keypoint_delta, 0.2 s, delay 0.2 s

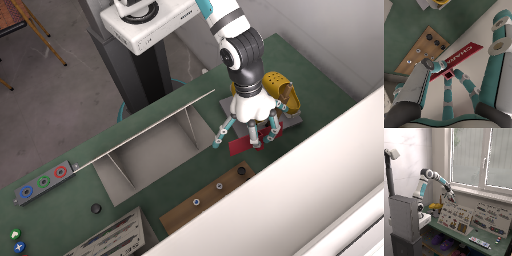R 142 631 291, 25 90 -36, 37 -43 -82, 23, tips 0 -18 147, 108 -35 133, 12 16 147, -12 17 147, -107 -34 134. Camera 867, -4 89 45, 100 5 0

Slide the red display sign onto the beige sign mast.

R555431532504500520493519542t500504499i500500501m498496498r501498499l498499498
